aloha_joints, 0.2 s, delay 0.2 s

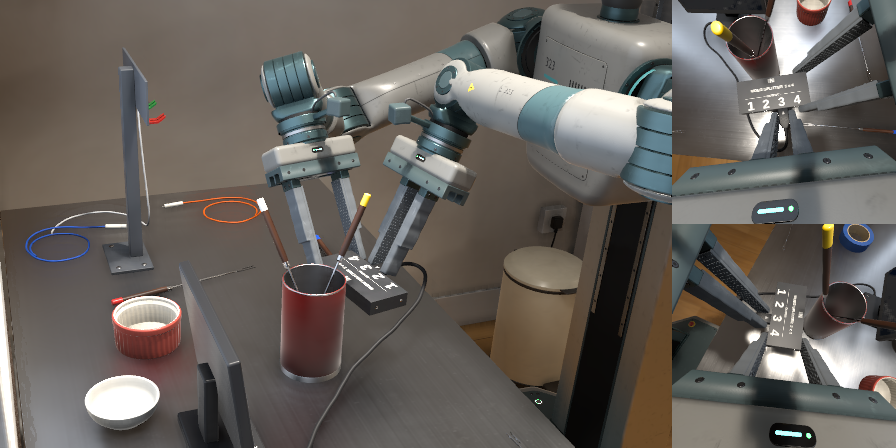R joints 72 -5 -52 74 -102 93 -37, 608 218 99, -14 53 -84, 96 28 2, 60. L joints 108 50 -101 134 74 -87 -80, 547 246 101, 42 10 -90, 26 -96 1, 19. Torso joints 615. Camera 969 1206 650, -31 -85 -43, -95 32 5
[1.884, 0.869, -1.769, 2.343, 1.292, -1.524, -1.390, 0.15, 1.250, -0.085, -0.903, 1.291, -1.777, 1.630, -0.645, 0.47, 0.615]

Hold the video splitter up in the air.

[1.906, 0.851, -1.775, 2.348, 1.336, -1.533, -1.338, 0.00, 1.254, -0.091, -0.901, 1.279, -1.756, 1.646, -0.666, 0.39, 0.614]
